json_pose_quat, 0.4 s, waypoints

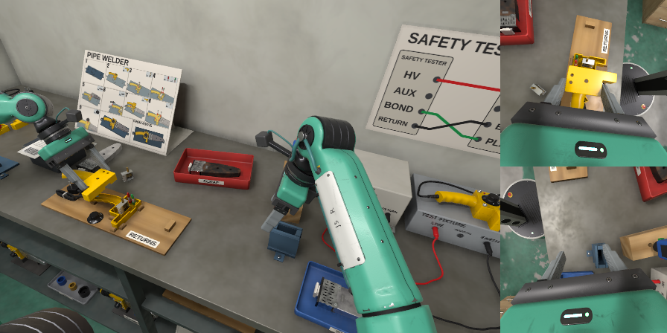R 395 -528 163, 10 31 -95, 96 -29 1, 74. L 549 -73 104, -22 -55 -81, -93 37 0, 67. Camera -12 -457 599, 79 -3 -62, 0 -100 6
{"right": {"position": [0.395, -0.528, 0.163], "rotation": [0.094, -0.793, -0.586, -0.134], "gripper": 0.074}, "left": {"position": [0.549, -0.073, 0.104], "rotation": [0.257, 0.535, -0.785, 0.175], "gripper": 0.067}}

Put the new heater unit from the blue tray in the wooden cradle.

{"right": {"position": [0.304, -0.638, 0.087], "rotation": [0.075, -0.821, -0.556, -0.107]}, "left": {"gripper": 0.057}}
